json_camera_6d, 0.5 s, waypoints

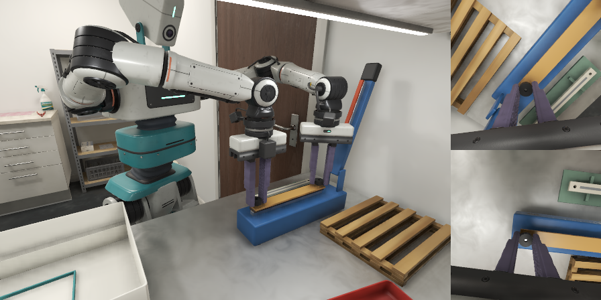R 77 122 564, 1 95 31, 89 -15 43, 26. L 275 87 664, 1 95 31, -98 -6 21, 25. Base. Camera 398, -1 -95 -31
{"right": {"position": [0.077, 0.122, 0.564], "rotation": [-0.459, -0.269, 0.846, 0.888, -0.152, 0.434], "gripper": 0.026}, "left": {"position": [0.275, 0.087, 0.664], "rotation": [-0.218, 0.305, -0.927, -0.976, -0.058, 0.210], "gripper": 0.025}, "base": [0.000, 0.000, 0.000]}

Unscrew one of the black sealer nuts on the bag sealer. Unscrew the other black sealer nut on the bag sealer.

{"right": {"position": [0.078, 0.122, 0.564], "rotation": [-0.180, -0.303, 0.936, 0.984, -0.067, 0.167], "gripper": 0.038}, "left": {"position": [0.275, 0.087, 0.664], "rotation": [-0.497, 0.273, -0.824, -0.868, -0.145, 0.475], "gripper": 0.040}, "base": [0.000, 0.000, 0.000]}
